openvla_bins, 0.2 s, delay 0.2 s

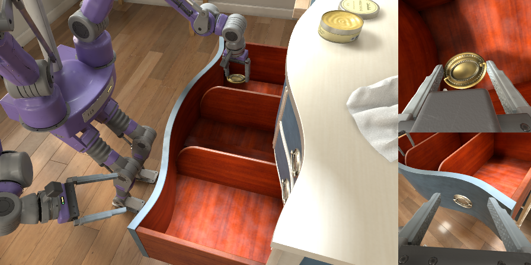R -206 152 734, 81 -6 59, 34 86 -38, 80. L 150 -223 1160, 15 48 86, 89 32 -33, 73. Camera 881, -5 -65 -76

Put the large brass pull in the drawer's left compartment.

128 128 128 128 128 128 255 138 140 159 128 128 128 222
